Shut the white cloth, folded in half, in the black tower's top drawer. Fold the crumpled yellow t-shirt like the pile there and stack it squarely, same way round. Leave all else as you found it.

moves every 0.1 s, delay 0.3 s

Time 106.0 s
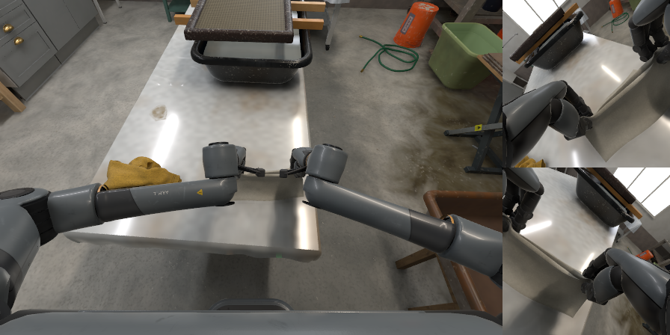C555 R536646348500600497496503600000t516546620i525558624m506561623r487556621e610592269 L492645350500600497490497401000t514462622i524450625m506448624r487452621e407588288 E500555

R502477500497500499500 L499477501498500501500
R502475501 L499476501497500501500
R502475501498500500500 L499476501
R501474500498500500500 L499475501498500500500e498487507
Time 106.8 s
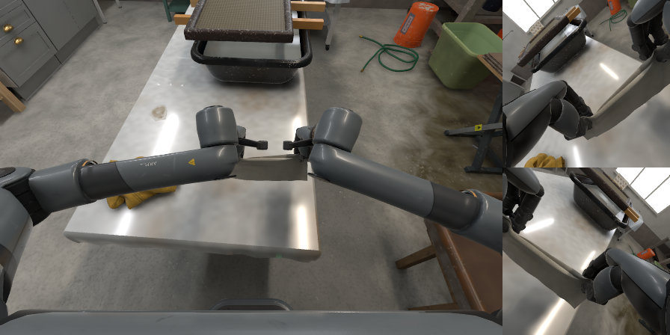C555 R536627348500600491496509600000t516546620i525558624m506561623r487556621e612585274 L491626350499600492490492401000t514462622i524450625m506448624r487452621e406582292 E500555

R502486501 L499487501
R502493500499500499500 L499493500499501501500
hold
L499500500500500500500
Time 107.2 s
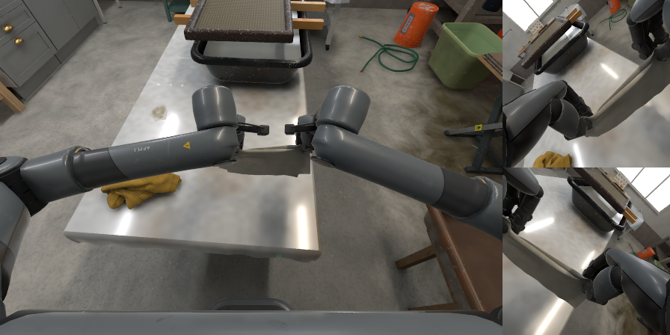C555 R536617348500599489496511599000t516546620i525558624m506561623r487556621e612581277 L491617350499599490490490401000t514462622i524450625m506448624r487452621e406577294 E500555

hold
hold
hold
hold
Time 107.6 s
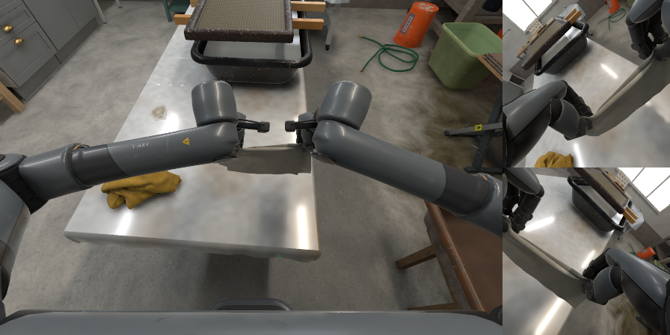C555 R536617348501599488496512599000t516546620i525558624m506561623r487556621e611581277 L491616350499599489490489401000t514462622i524450625m506448624r487452621e406577295 E500555

hold
hold
hold
hold
